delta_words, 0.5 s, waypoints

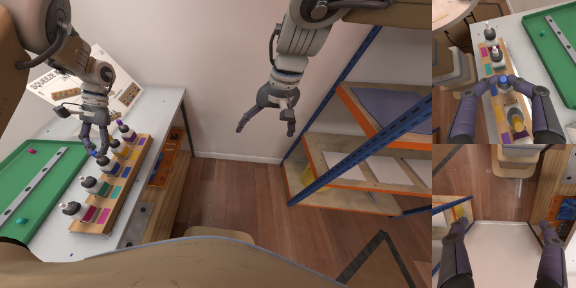R 141 308 288, 0 100 0, -99 0 11, 126, tips 0 -74 146, 0 74 147. L -377 370 254, -21 77 -61, -94 1 34, 10, tips 0 13 145, 0 -14 146. Base. Camera 1377, 0 79 61, 100 0 0

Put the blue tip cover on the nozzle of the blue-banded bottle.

R right 0 tipaway 0i500500500 L left 1 down 6 tipaway 0 close 10t500500500i500502499
